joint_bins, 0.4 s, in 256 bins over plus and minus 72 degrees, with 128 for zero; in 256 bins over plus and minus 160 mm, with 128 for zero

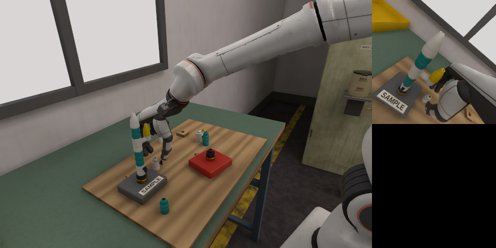R joints -21 -1 116 -12 33 -2, 573 212 898, 0 0 -100, 95 31 -1, 44, tips 21 34 176, 34 99 178, 9 99 178, -14 57 94, -30 56 84. Torso joints 354. Camera 34 520 1290, 70 -57 -43, -64 -77 -2

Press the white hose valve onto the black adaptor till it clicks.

130 132 131 141 119 115 69 129 132 128 128 124 128 128 124 128 128 128 128 128 128 128 128
